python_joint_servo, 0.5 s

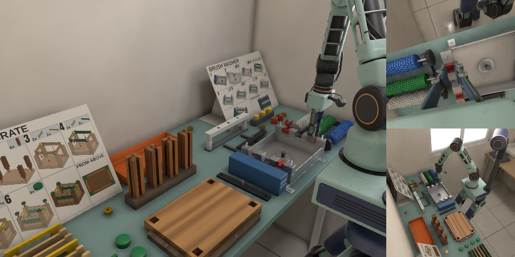R joints 33 30 -17 126 20 26 -66, 287 -286 78, 1 -1 -100, 1 100 -1, 20. Torso joints 385. Base. Camera -110 820 654, 61 -66 -45, -73 -68 0
arm.servo_j([0.584, 0.515, -0.294, 2.205, 0.346, 0.451, -1.144])
arm.gripper.move(0.020)
torso.move(0.385)
base.move(0.000, 0.000, 0.000)

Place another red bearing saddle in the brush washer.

arm.servo_j([0.585, 0.519, -0.294, 2.200, 0.345, 0.462, -1.143])
arm.gripper.move(0.035)
